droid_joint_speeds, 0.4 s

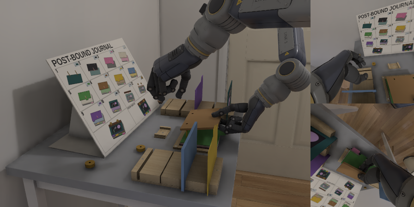R joints 2 83 -128 90 29 -65 -55, 535 -1 70, 99 0 -14, -14 8 -99, 1, tips 15 38 125, 24 53 126, 6 55 125, -10 43 56, -22 42 51. L joints 42 89 -96 85 61 -53 78, 630 161 191, 9 -33 -94, -95 -30 1, 26, tips 15 -27 124, 24 -68 125, 6 -67 125, -10 -40 66, -22 -39 60. Torso joints 597. Base. Camera 445 814 414, 30 -89 -34, -95 -31 -3

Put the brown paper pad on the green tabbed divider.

[0.01, -0.13, 0.03, -0.08, -0.10, 0.00, -0.04, 0.99, 0.000, 0.000, 0.000, 0.000, 0.000, 0.000, 0.000, 0.000, 0.000, 0.000, 0.000, 0.000, 0.000, 0.000, 0.000, 0.00, 0.01, -0.04, 0.00, 0.00, 0.03, 0.02, 0.73, 0.000, 0.000, 0.000, 0.000, 0.000, 0.000, 0.000, 0.000, 0.000, 0.000, 0.000, 0.000, 0.000, 0.000, 0.000, 0.009, 0.000, 0.000, 0.000]
